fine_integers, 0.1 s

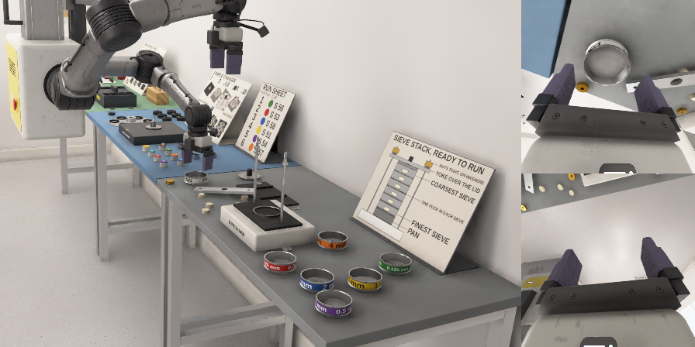R 386 -470 483, 0 0 -100, 0 -100 0, 94. L 501 -3 74, 0 0 -100, 37 -93 0, 94. Base. Camera -301 -2006 721, 44 84 -30, 89 -45 5
38587,-46976,48333,31416,5,1,9400,50054,-329,7384,-30829,-5967,-83,9400,0,0,0

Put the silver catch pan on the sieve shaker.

38576,-46981,48333,31416,4,0,9400,49904,-168,5384,-30814,-6103,53,9400,1,0,0
